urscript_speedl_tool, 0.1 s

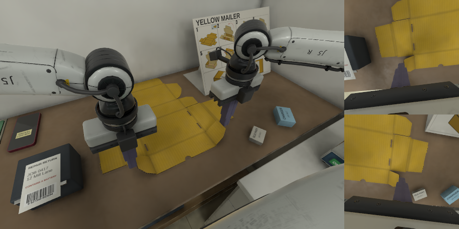R 172 381 329, 5 100 3, 89 -6 44, 0. L -107 382 187, -6 100 -3, 89 7 45, 0. Base. Camera 440, 0 73 68, 100 0 0

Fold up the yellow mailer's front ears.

speedl(in_tool([0.005, -0.090, -0.009, 0.55, -0.03, -0.07]), a=5) # right
rq_move(255) # right
speedl(in_tool([-0.005, 0.085, -0.005, -0.54, 0.04, -0.01]), a=5) # left
rq_move(254) # left
set_base([0.000, 0.000, 0.00])
